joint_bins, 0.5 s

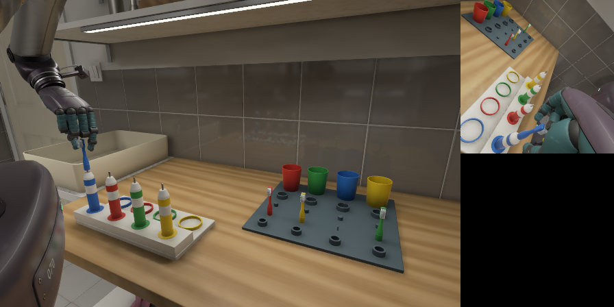R joints -58 54 45 78 133 -102 -14, 184 443 201, -1 -5 -100, 54 -84 4, 23, tips 15 21 125, 15 73 125, 6 44 74, -10 40 66, -21 39 60. Torso joints 763. Base. Camera 196 -241 351, 46 84 -29, 87 -49 -3

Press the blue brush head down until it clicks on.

126 132 126 129 124 137 134 60 128 128 128 128 128 128 128 128 128 128 128 128 128 128 128 128 128 128 128
